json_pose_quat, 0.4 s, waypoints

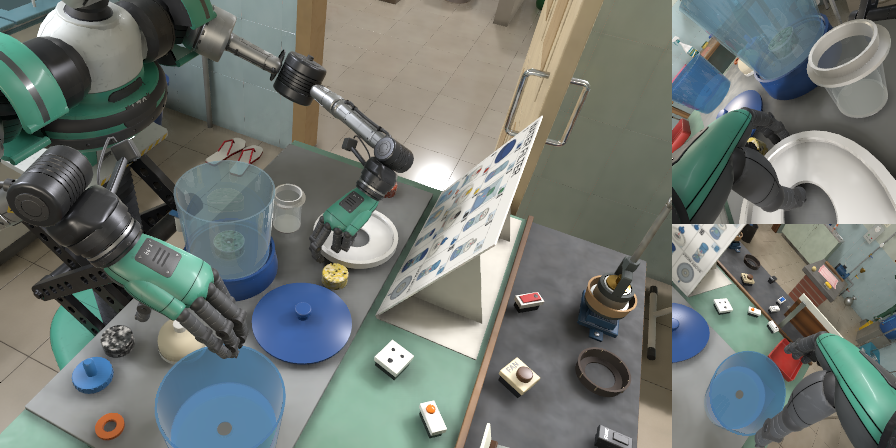R 527 -380 270, 3 1 -100, 97 26 3, 96, tips 15 -12 123, 21 106 124, 4 106 125, -13 107 122, -28 104 102. L 534 50 27, -2 -6 -100, 42 90 -6, 65, tips 15 -7 124, 23 -87 125, 7 -86 125, -10 -40 66, -22 -39 60. Base. Camera 808 -687 800, -26 70 -67, 90 42 9
{"right": {"position": [0.527, -0.380, 0.270], "rotation": [0.008, 0.609, 0.793, 0.011], "gripper": 0.096, "thumb": [0.015, -0.012, 0.123], "index": [0.021, 0.106, 0.124], "middle": [0.004, 0.106, 0.125], "ring": [-0.013, 0.107, 0.122], "little": [-0.028, 0.104, 0.102]}, "left": {"position": [0.534, 0.050, 0.027], "rotation": [0.003, -0.216, -0.976, 0.031], "gripper": 0.065, "thumb": [0.015, -0.007, 0.124], "index": [0.023, -0.087, 0.125], "middle": [0.007, -0.086, 0.125], "ring": [-0.010, -0.040, 0.066], "little": [-0.022, -0.039, 0.060]}, "base": [0.000, 0.000, 0.000]}

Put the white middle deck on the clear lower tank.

{"right": {"position": [0.527, -0.379, 0.270], "rotation": [0.009, 0.610, 0.793, 0.011]}, "left": {"position": [0.533, 0.050, 0.025], "rotation": [0.005, -0.216, -0.976, 0.032], "gripper": 0.044, "thumb": [0.016, -0.024, 0.123], "index": [0.023, -0.077, 0.125], "middle": [0.007, -0.077, 0.125], "ring": [-0.010, -0.040, 0.064], "little": [-0.021, -0.040, 0.058]}}
